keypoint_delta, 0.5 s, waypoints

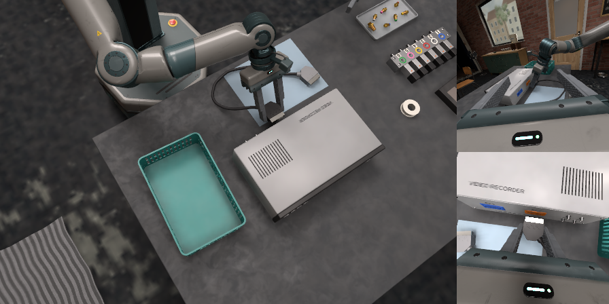R 181 924 440, 26 88 -40, -84 0 -54, 51. L 304 735 694, -51 10 -86, -86 4 51, 128. Camera 974, 6 95 32, 100 -6 0

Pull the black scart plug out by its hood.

R499502504489501495506500506 L502502498501500500501500500
